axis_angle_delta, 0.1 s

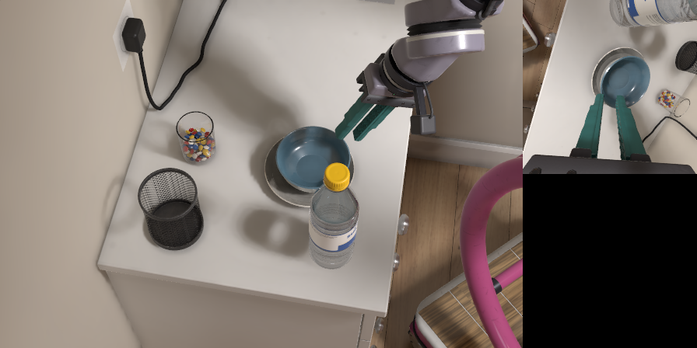R 467 401 953, 24 33 -92, 39 83 40, 18. Camera -31 846 1933, 45 -26 -86, -56 -83 -4

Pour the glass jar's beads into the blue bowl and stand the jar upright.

position: 1.3 0.7 1.2; rotation: 0.63 0.60 -0.49 9.1; gripper: 5.8
